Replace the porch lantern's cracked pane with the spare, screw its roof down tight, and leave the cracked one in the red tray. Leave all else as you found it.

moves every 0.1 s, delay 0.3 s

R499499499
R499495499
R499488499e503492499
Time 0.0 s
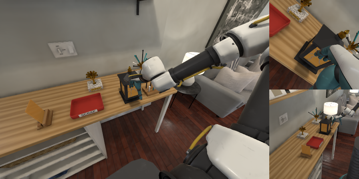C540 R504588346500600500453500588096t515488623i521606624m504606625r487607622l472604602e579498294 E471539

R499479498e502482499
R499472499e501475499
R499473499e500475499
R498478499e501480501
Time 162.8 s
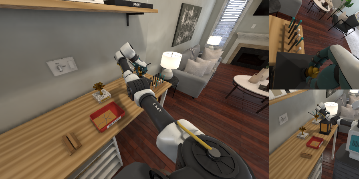C539 R515590412500600500598500520022t515528624i524565626m506565625r490543556l478542551e505564330 E463538

Rt501511497i499494498m500495498
R500498497500498500500t500503500i500498500m500499500
R500498497500494500500t500499500i500501500m500501500
R500498497500483500500t500497500i500503500m500503500
R500499497500473500500t500496500i500504500m500504500
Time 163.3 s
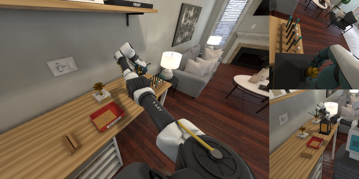C539 R515590412500600500598500520023t516527624i524565625m506566625r490543556l478542551e505564330 E463538

R500499498500469500500
R501498499500462500500i500502500
R500498499501453500500r500500503l500499501
R500498498501447500500t499500500i499501500r500499504l501498505
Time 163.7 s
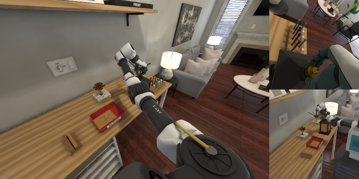C539 R514590412500600500592500540029t516524624i524569626m506568625r490543556l478542551e507574329 E463538

R500497498500445500500r500498507l500499504
R500497498500445500500l501499506
R500497498500445500500m500501500r500500503
R500497498500445501500r500500502l501499504
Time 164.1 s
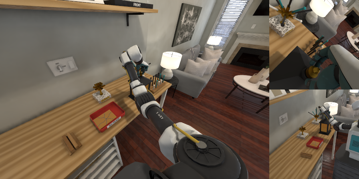C539 R515590412500600500544500590033t515522625i524571626m506570625r490542559l479540554e522590327 E463538

R499497498500445501500r500500502l500500502
R499498498500445501500l500500501
R500497499500445501500r500499501
R500497499500451502500
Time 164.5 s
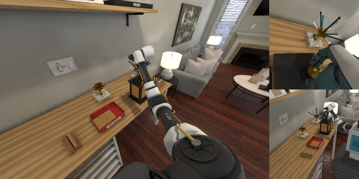C539 R514590412501600500469501595033t515523625i524571626m506571625r490541564l479539559e539589328 E463538

R500497499500459502500
R500498498500465500500
R499497498500472500500
R499497497500484500500
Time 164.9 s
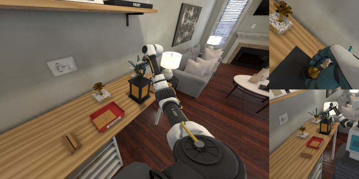C539 R514590412501600500418501557033t515523625i524571626m506571625r490540566l479539559e541581332 E463538

hold
hold
hold
Rt500506500i500494500m500495500
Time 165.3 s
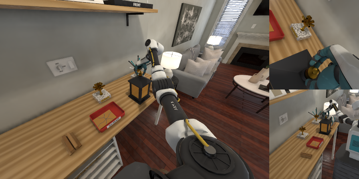C539 R514590412500600499402500522033t515523625i524571626m506571625r490540566l479539559e536568335 E463538

hold
Rt500505500m500494500
Rt500504499i500497499m500498499
Rt501512497i499494498m500496498r500500498l500500498
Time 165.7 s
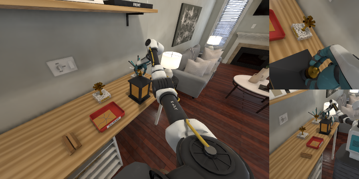C539 R514590412500600500402500522028t515525625i524568626m506569626r490540566l479539559e536568335 E463538

Rt502519494i499491497m499493497r500500497l501500497
R500498498501506500500t502520494i499491497m499492497r500500497
R499498498501518500500t502520494i499490497m500491497r500500497l501501497
R499498497500528500500r500500497
R499498497500534500500m500492497r500500497l500500498
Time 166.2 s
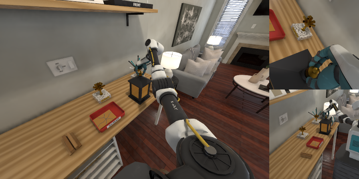C539 R514590412500600500402500522023t515528624i524565625m506566625r490540564l479539558e536568335 E463538

R499498498500542500500r500500497l500500498
R499498498500550500500
R499498498500555501500t503520494r500501497l500501498
R499498498500556500500
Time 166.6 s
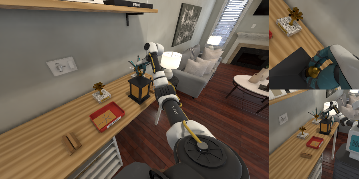C539 R514590412501600500419501558022t514528624i525565625m506566625r490540560l479540554e542583331 E463538

R500498498500556500500
R500498498500556500500t504519494r500501499l500501499
R500498498500557500500
R500498498499556499500
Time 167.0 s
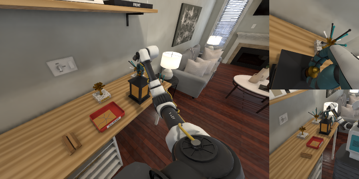C539 R514590412500600500480500598022t514529624i525565625m506566625r490541557l478541552e533591328 E463538

R500498498499555499500i498490497r499501499
R500498498499553499500
R500498498500545499500
R500498498500536499500
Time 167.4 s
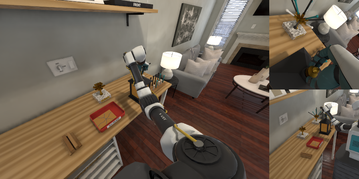C539 R515590412499600500554501584022t516528624i525565625m506565625r490542556l478542551e515586328 E463538

R500498498500530499500
R500498498500526500500
R500498498500517500500
R500498497500508500500
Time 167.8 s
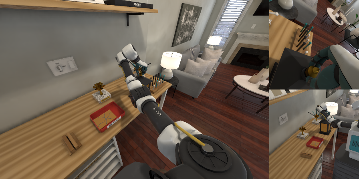C539 R515590412500600500592500539022t516528624i524565625m506565625r490542556l478542551e507571330 E463538

hold
hold
R500498497500498500500t501516496i498492498m500494498r500501500
R500498498500494500500t500506498i499497499m500497499
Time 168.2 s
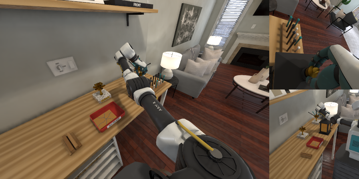C539 R515590412500600500598500520022t516528624i524565625m506565625r490542556l478542551e505564331 E463538

R500498498500484500500t500499500i500501500m500501500r500499500
R500498497500474500500t500497500i500503500m500503500r500499500
R500498497501469500500t500496500i500504500m500504500
R501498498500462500500i500503500
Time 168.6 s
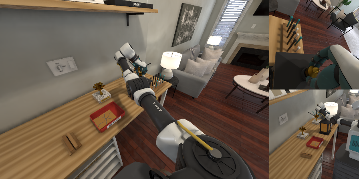C539 R515590412500600500597500523022t516528624i524566625m506565625r490543556l478542551e505565330 E463538

R500498499500454500500r500500501l500499501
R500498498500448500500m500501500r500498503l500500503
R500498498501445500500t499499500r500499506l500499504
R500497498500444500500m500501500r500499504
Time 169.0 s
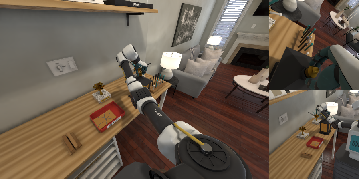C539 R515590412500600500580500560030t516524624i524570625m506569625r490542556l478542551e511581328 E463538

R500497498500445500500r500500503l501497504
R500497498500445501500r500500502l501498503
R499498499500445501500r500500502l501499503
R499497499500445501500r500500502
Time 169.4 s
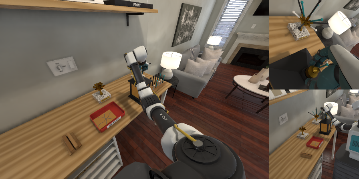C539 R515590412501600500518500598032t515523624i524570625m506570625r490540561l478541555e525591327 E463538

R500497499500445501500r500500502
R500497498500451501500r500500502l500500501
R500497498500458501500
R500498498500464501500
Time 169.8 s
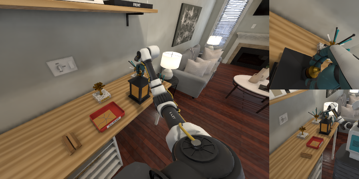C539 R514590412501600500444501583033t515523624i524570625m506571625r490540564l479539559e541587329 E463538

R499498498500471501500
R499498497500484500500
R500497497500494500500
hold
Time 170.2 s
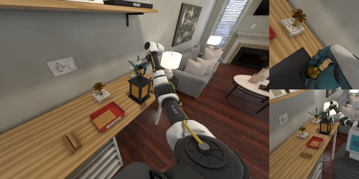C539 R514590412500600500407500536033t515523624i524570625m506571625r490540566l478539559e539574334 E463538

hold
Rt500503500i499496500m500497500
Rt500505500i499495500m500495500
Ri500495500
